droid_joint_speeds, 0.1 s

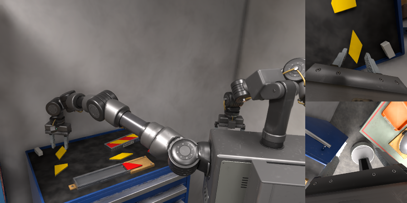R joints 134 -10 -128 92 -41 42 -164, 488 31 1055, 0 0 -100, 0 -100 0, 110. L joints -54 123 -18 38 -36 67 87, 375 846 1001, 0 1 -100, 1 100 1, 54. Torso joints 705. Base. Camera -677 300 1657, 93 9 -35, 11 -99 3

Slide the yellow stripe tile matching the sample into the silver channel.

[0.00, 0.01, 0.00, 0.01, 0.00, 0.00, 0.00, 0.00, 0.04, -0.01, 0.03, 0.09, -0.04, -0.09, -0.01, 0.51, 0.000, 0.000, 0.000, 0.00]
